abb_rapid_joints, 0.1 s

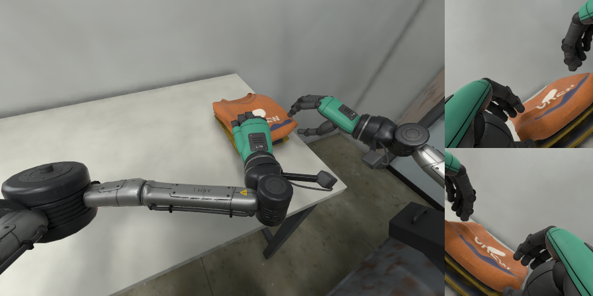R joints 10 57 -2 109 114 -29 -54, 561 -244 88, 50 47 -73, 57 45 69, 40, tips 15 20 124, 21 74 126, 4 74 125, -13 75 121, -28 76 109. L joints 74 8 -91 108 -19 -100 91, 512 -109 87, 68 -2 -73, -73 -4 -68, 40, tips 15 -19 125, 21 -74 126, 4 -74 125, -12 -74 122, -27 -76 110. Torso joints 180. Base. Head -4 36. Camera 175 -6 422, 67 -6 -74, -7 -100 1
T_ROB_R: MoveAbsJ [10.1,57.5,-1.8,109.2,113.6,-29.1,-53.9], vmax, fine, tool0;
T_ROB_R: g_MoveTo 39.8;
T_ROB_R: Set_thumb [15.1,19.5,124.3];
T_ROB_R: Set_index [20.8,74.4,125.5];
T_ROB_R: Set_middle [4.1,74.2,125.2];
T_ROB_R: Set_ring [-12.8,74.9,121.2];
T_ROB_R: Set_little [-27.8,76.4,109.1];
T_ROB_L: MoveAbsJ [73.8,8.3,-91.5,107.7,-18.6,-99.7,90.8], vmax, fine, tool0;
T_ROB_L: g_MoveTo 39.8;
T_ROB_L: Set_thumb [15.0,-19.4,124.7];
T_ROB_L: Set_index [20.9,-73.9,125.5];
T_ROB_L: Set_middle [4.2,-74.4,125.4];
T_ROB_L: Set_ring [-12.4,-74.4,121.7];
T_ROB_L: Set_little [-27.3,-76.2,109.6];
Set_torso [180.4];
Set_base [0.0,0.0,0.0];
Set_head [-3.9,36.1];

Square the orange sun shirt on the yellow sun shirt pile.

T_ROB_R: MoveAbsJ [8.4,58.6,0.2,110.2,114.6,-29.3,-53.6], vmax, fine, tool0;
T_ROB_R: Set_thumb [15.0,19.7,124.3];
T_ROB_R: Set_index [20.5,74.7,125.5];
T_ROB_R: Set_middle [4.1,73.6,125.3];
T_ROB_R: Set_ring [-12.9,75.0,121.1];
T_ROB_R: Set_little [-27.8,76.5,109.1];
T_ROB_L: MoveAbsJ [74.2,8.2,-91.1,109.1,-18.3,-101.1,89.9], vmax, fine, tool0;
T_ROB_L: g_MoveTo 40.0;
T_ROB_L: Set_thumb [14.9,-19.5,124.7];
T_ROB_L: Set_index [20.8,-74.5,125.9];
T_ROB_L: Set_middle [4.2,-74.9,125.5];
T_ROB_L: Set_ring [-12.3,-73.8,121.9];
T_ROB_L: Set_little [-27.1,-76.2,109.6];
Set_base [0.1,-0.2,0.0];
